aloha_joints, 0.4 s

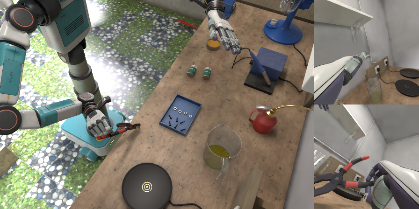R joints 44 60 -97 121 -56 -106 126, 456 -302 70, 86 -31 -40, 29 -35 89, 0, tips 10 37 104, 20 57 102, 7 33 70, -8 29 64, -17 31 56. L joints 95 37 -83 76 124 -35 -5, 660 21 335, 4 -65 -76, -76 48 -44, 26, tips 55 -104 74, 26 -140 93, 4 -150 97, -18 -141 93, -40 -121 80. Torso joints 460. Camera 807 -607 905, -27 51 -82, 87 48 1
[1.661, 0.650, -1.451, 1.334, 2.164, -0.606, -0.087, 0.28, 0.055, -0.104, 0.074, 0.026, -0.140, 0.093, 0.004, -0.150, 0.097, -0.018, -0.141, 0.093, -0.040, -0.121, 0.080, 0.762, 1.055, -1.690, 2.112, -0.980, -1.845, 2.194, 0.00, 0.010, 0.037, 0.104, 0.020, 0.057, 0.102, 0.007, 0.033, 0.070, -0.008, 0.029, 0.064, -0.017, 0.031, 0.056, 0.460]

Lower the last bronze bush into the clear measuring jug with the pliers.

[1.662, 0.653, -1.451, 1.338, 2.164, -0.606, -0.086, 0.28, 0.056, -0.103, 0.075, 0.026, -0.140, 0.093, 0.004, -0.150, 0.096, -0.018, -0.141, 0.093, -0.039, -0.120, 0.081, 0.778, 1.125, -1.607, 2.200, -1.045, -1.824, 2.324, 0.00, 0.020, 0.054, 0.093, 0.022, 0.043, 0.092, 0.007, 0.033, 0.069, -0.008, 0.029, 0.063, -0.017, 0.031, 0.057, 0.460]
